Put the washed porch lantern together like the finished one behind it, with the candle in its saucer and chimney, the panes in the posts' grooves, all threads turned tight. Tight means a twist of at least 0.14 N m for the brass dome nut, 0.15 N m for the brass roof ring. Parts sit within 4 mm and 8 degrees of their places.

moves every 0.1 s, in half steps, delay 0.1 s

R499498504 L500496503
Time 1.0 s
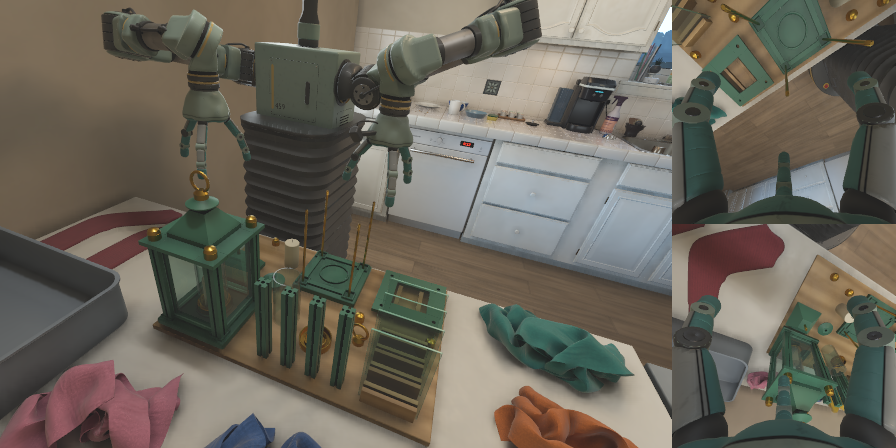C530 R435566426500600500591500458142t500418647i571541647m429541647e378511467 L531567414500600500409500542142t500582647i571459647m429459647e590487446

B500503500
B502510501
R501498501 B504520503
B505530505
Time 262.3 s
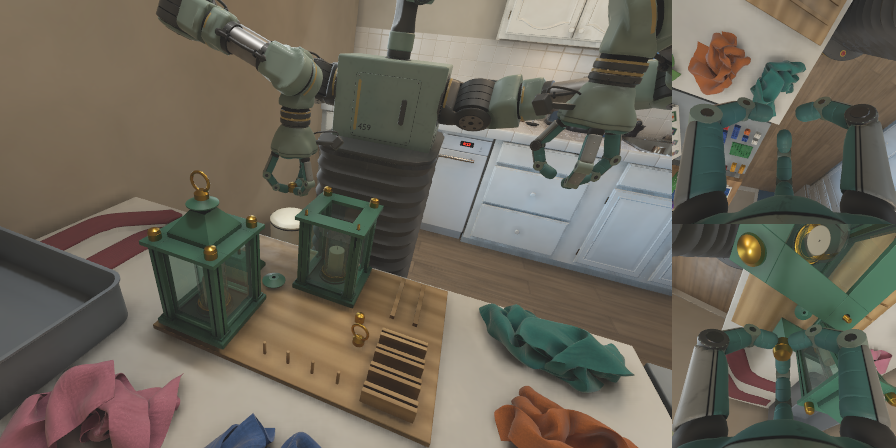C530 R485573410500600500480500402015t500484631i512507631m485507632e428491442 L596542371500600500443500582029t500523633i519489633m480489633e655501405

R534462439500422500500
R530496446499440499500i495498498m508496495
R518526465499464499500
R508540483
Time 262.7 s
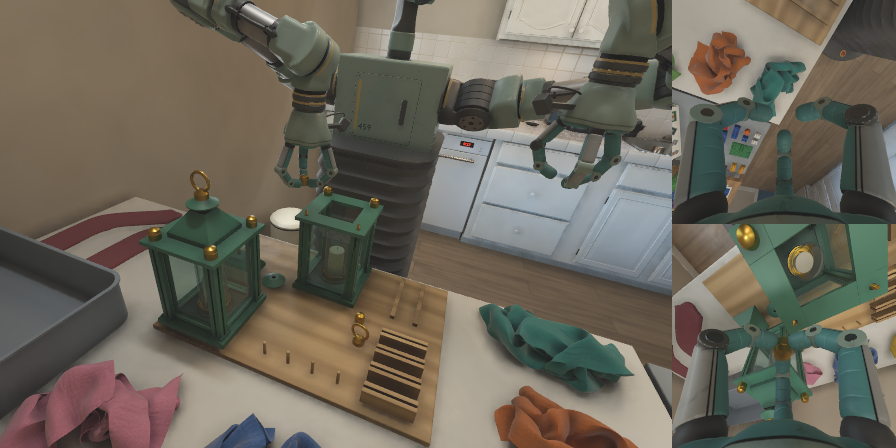C530 R491567398500600500526500403015t500484631i513507631m485507632e435490436 L596542371500600500443500582029t500523633i519489633m480489633e655501405

R501530496
R500514503
hold
hold
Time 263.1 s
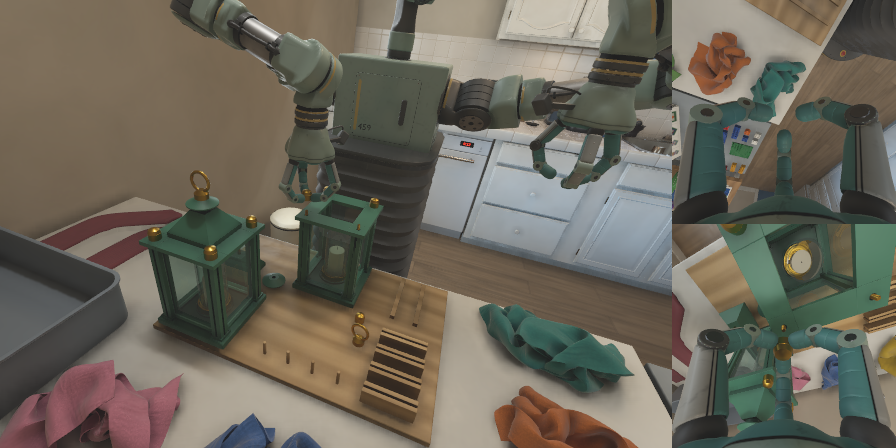C530 R492573397501600500529500404015t500484631i513507632m485507632e436493434 L596542371500600500443500582029t500523633i519489633m480489633e655501405

hold
hold
hold
R497498503
R494498503
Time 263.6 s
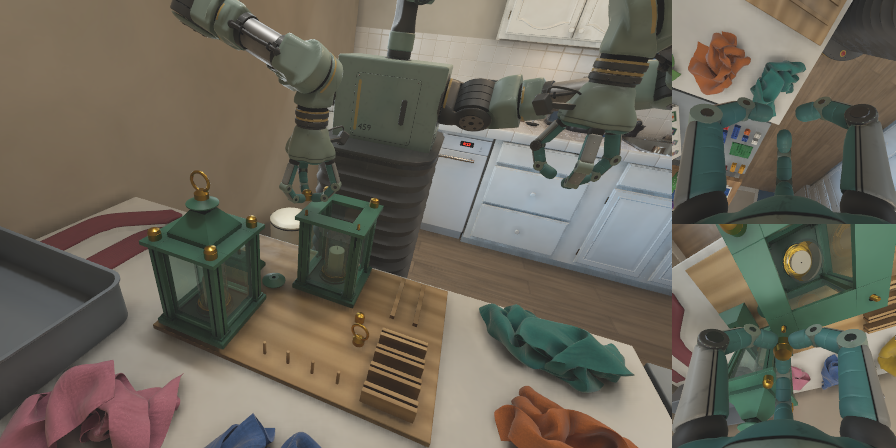C530 R492573397501600500529499404015t500484631i513507632m485507632e436493434 L596542371500600500443500582029t500523633i519489633m480489633e655501405

hold
hold
hold
R502510504
R504520504
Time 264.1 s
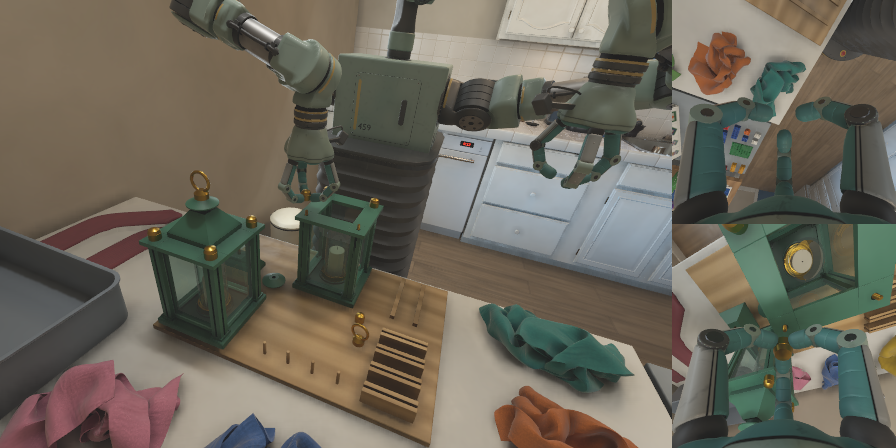C530 R492573397501600500529499404015t500484631i513507632m485507632e435493434 L596542371500600500443500582029t500523633i519489633m480489633e655501405

R504528504501500501500
R503526503
R500520503
R499514504
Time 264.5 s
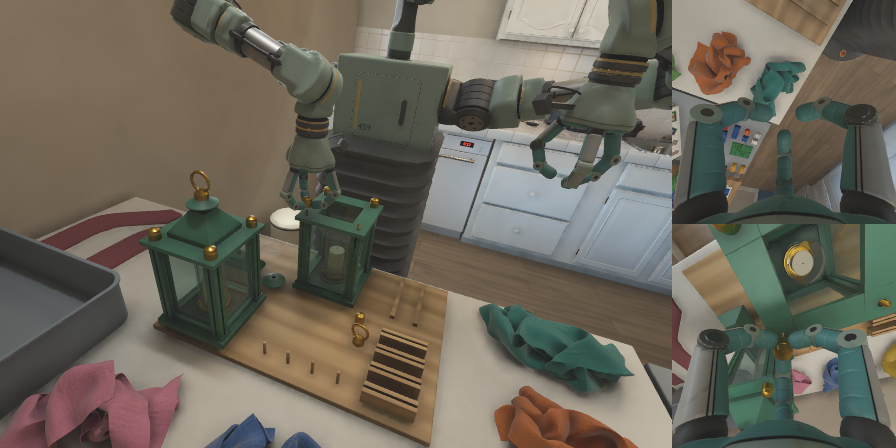C530 R492578397500600500529500404015t500484631i513507632m485507632e436496432 L596542371500600500443500582029t500523633i519489633m480489633e655501405

R499512504
R499512504
hold
hold
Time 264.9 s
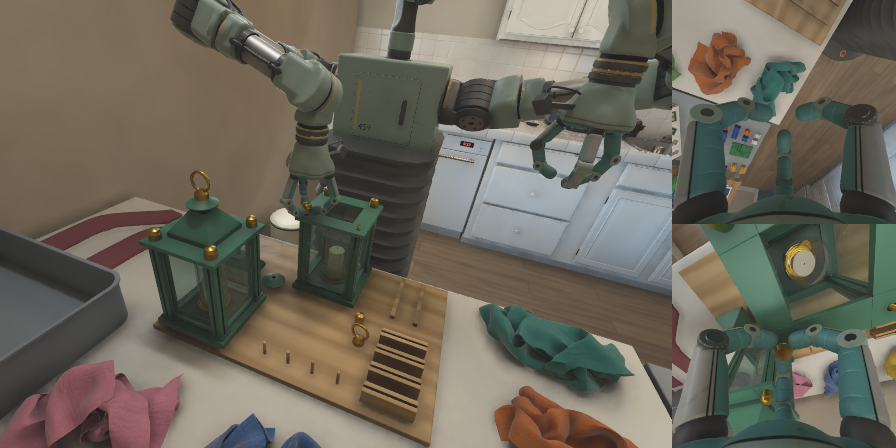C530 R492580397500600500529500404015t500484631i513507632m485507632e436498432 L596542371500600500443500582029t500523633i519489633m480489633e655501405

hold
R500498503500546500500
R500498503500590500500
R500498503500622500500
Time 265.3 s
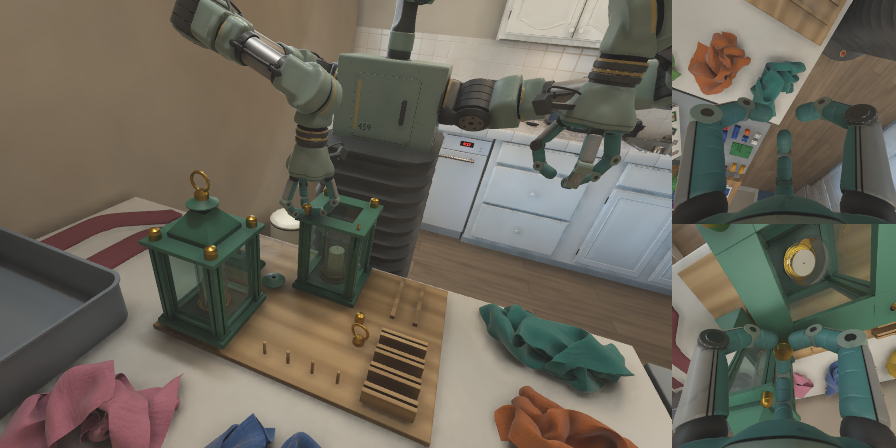C530 R492581397500600500515500401015t500484631i513507632m486507632e436498432 L596542371500600500443500582029t500523633i519489633m480489633e655501405

R500498503500628500500
R499498501499630501500m508495494e498510496
R499498501499630501500
R499498501499630501500
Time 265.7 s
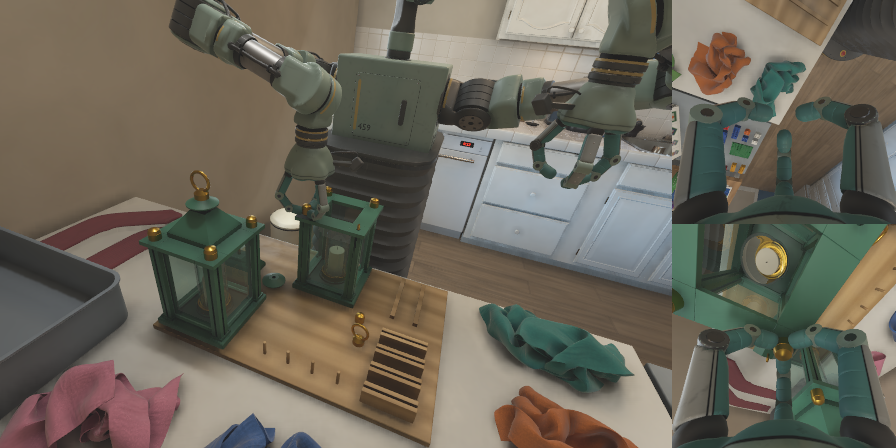C530 R492581397500600501448501415015t500484631i513507632m486508632e435500431 L596542371500600500443500582029t500523633i519489633m480489633e656501405

R499498501499630499500i495499497
R499498501499630499500
R499498501500630500500
R499498501499632501500
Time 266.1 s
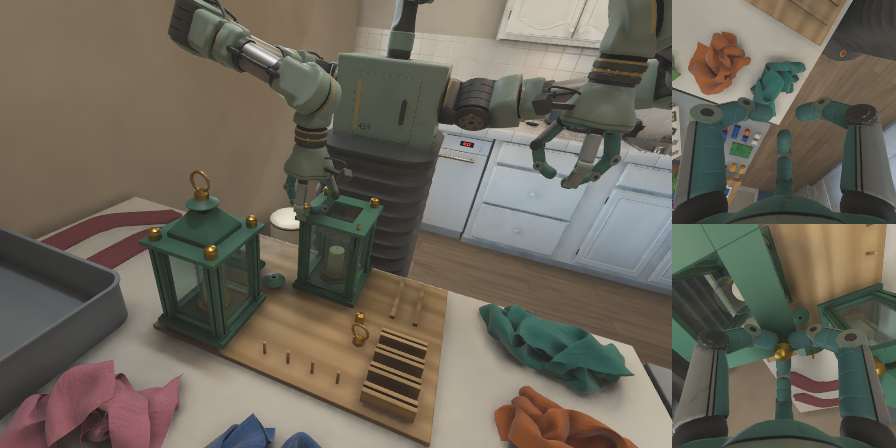C530 R492581397500600500402500479015t500484631i513507632m486508631e434502431 L596542371500600500443500582029t500523633i519489633m480489633e656501405

R497498503499632501500
R497498503499630501500
R497498503500630500500
R497498503500630500500
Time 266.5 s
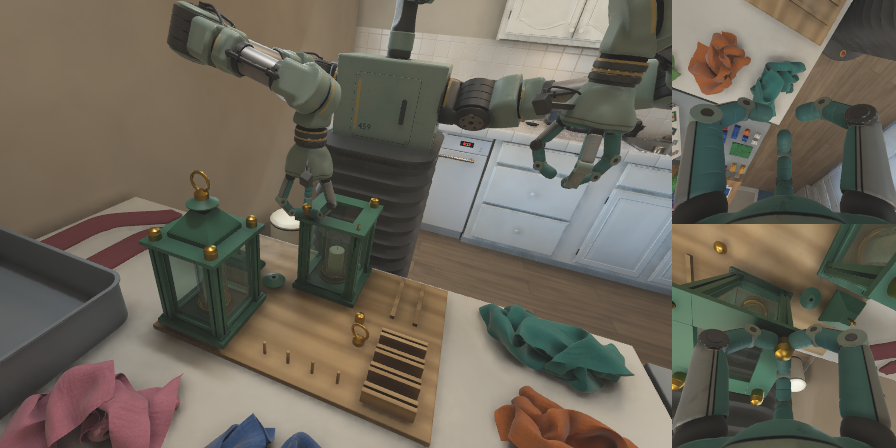C530 R492581397500600500418500557015t500484631i513507632m486508631e433506431 L596542371500600500443500582029t500523633i519489633m480489633e656501405

R497498503500630500500
R499498504500630500500
R499498504500630500500
R499498504499630501500e497518497
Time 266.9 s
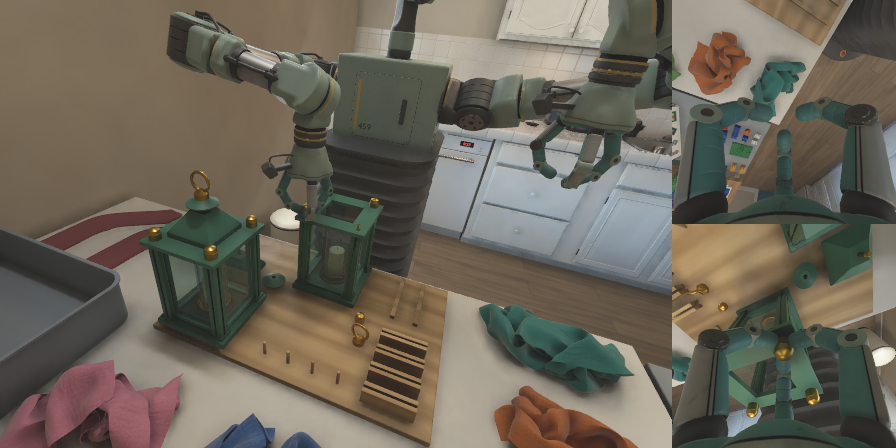C530 R492581397500600500495500600015t500484631i513507632m486508631e431511431 L596542371500600500443500582029t500523633i519489633m480489633e656501405

R499498504499630501500
R500498506500630500500
R500498506500630500500
R500498506500630500500
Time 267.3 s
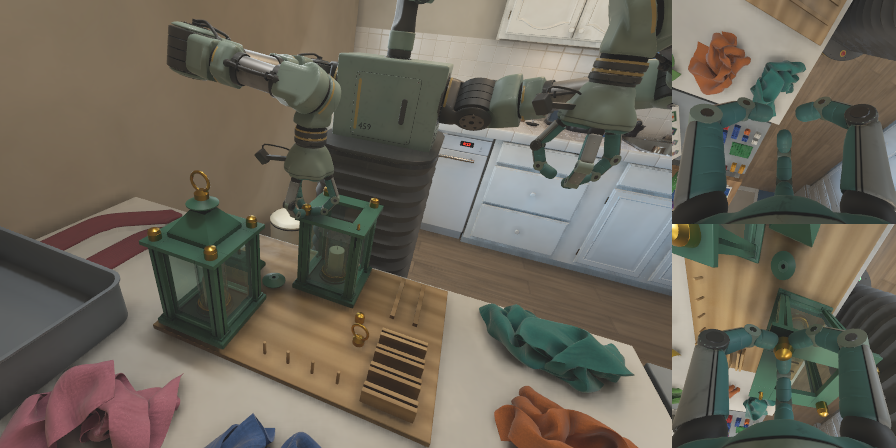C530 R492581397500600500562500579015t500484631i513507631m486508631e430513431 L596542371500600500443500582029t500523633i519489633m480489633e656501405

R502498504500630500500
R502498504500630500500
R502498504500630500500
R502498504500630500500
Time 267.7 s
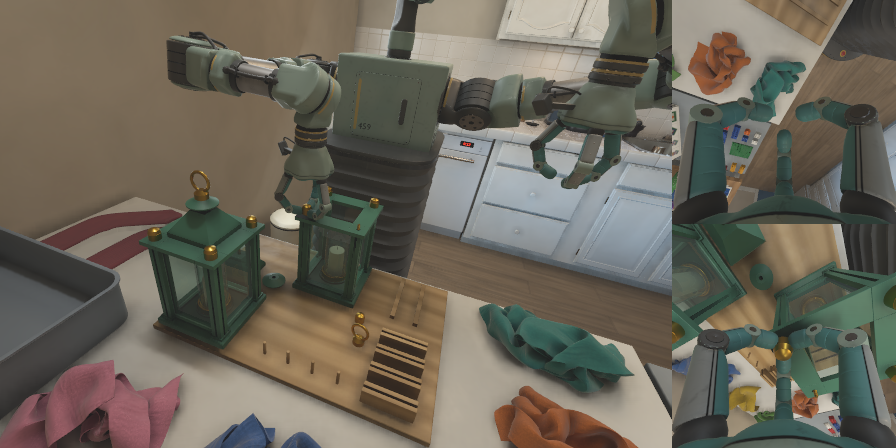C530 R492581397500600500600500509015t500484631i513507631m486507631e430519430 L596543371500600500443500582029t500523633i519489633m480489633e656501405

R502498504500622500500
R500498503500584500500
R500498503500542500500
hold
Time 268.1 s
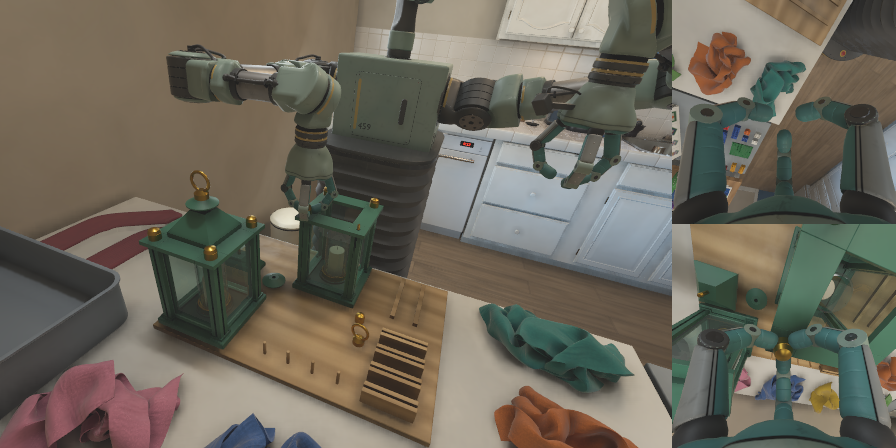C530 R492581397500600501579500438015t500484631i513507631m486507631e430525430 L596543371500600500443500582029t500523633i519489633m480489633e656501405

hold
hold
R499498504499504501500t500503499i496500499m506496496
R499498504499506501500t500501500i499500500m502499499
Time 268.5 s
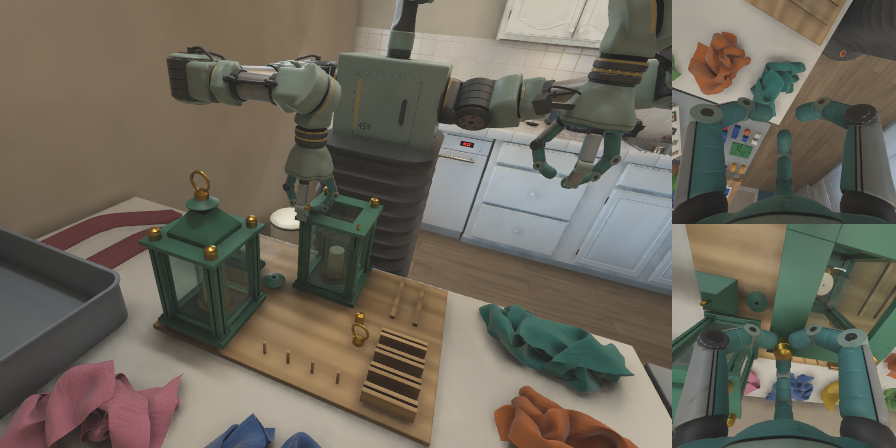C530 R492581397500600500577500436015t500484631i513507631m486507631e430525430 L596542371500600500443500582029t500523633i519489633m480489633e656501405

R500498506500506500500t500499500i501500500m499500500
R500498503t500498500i502501500m498501500
R497494503500498500500t500497500i502502500
R496490502500492500500
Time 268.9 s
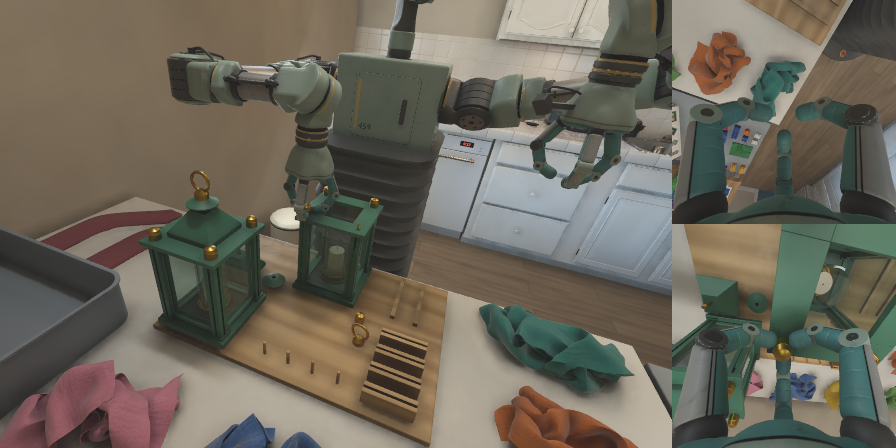C530 R492581397500600501575500434019t500482632i515507632m484508632e430525429 L596542371500600500443500582029t500523633i519489633m480489633e656501405

R496490502i501501500
hold
hold
hold
R499498501499462499500
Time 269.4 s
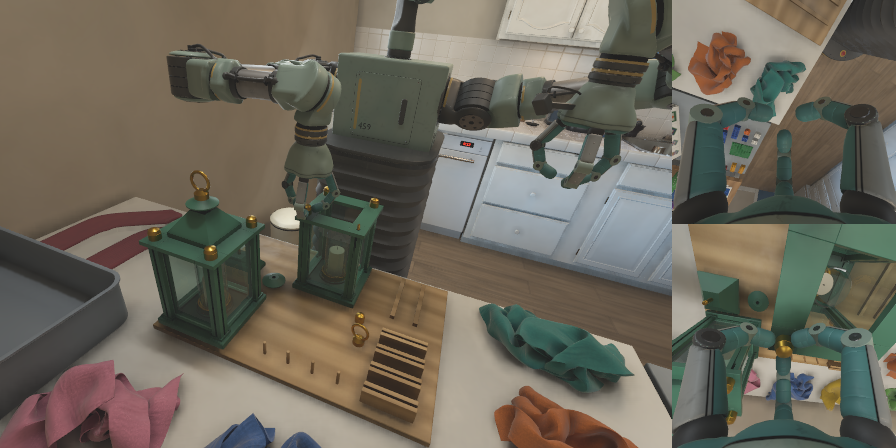C530 R492580397500600501577500436021t500481632i516508632m483509632e430524430 L596542371500600500443500582029t500523633i519489633m480489633e656501405

R499498501499422499500i501501500
R500496503500390500500m500501500
R499496504500380500500
R499496504500378500500i501501500
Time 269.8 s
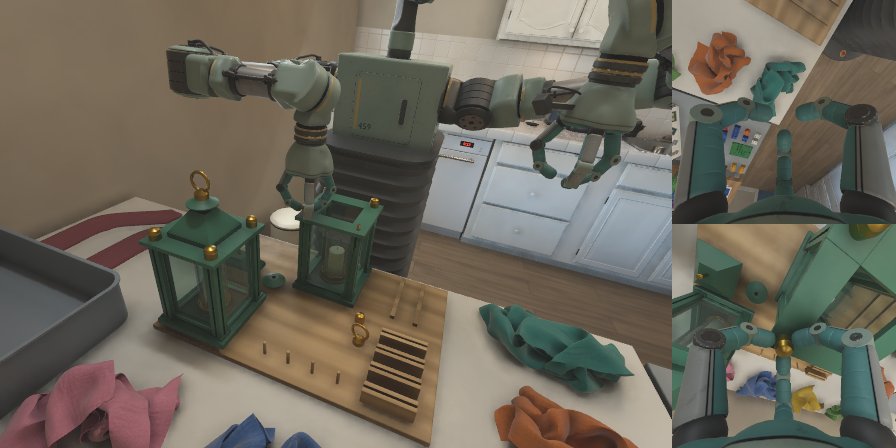C530 R492580397500600500598500479022t500481632i516509632m483509632e430520430 L596542371500600500443500582029t500523633i519489633m480489633e656501405

R499498504500376500500t500499501m499501501
R499498501500376500500i501501501
R500498503500374500500
R499498501500376500500
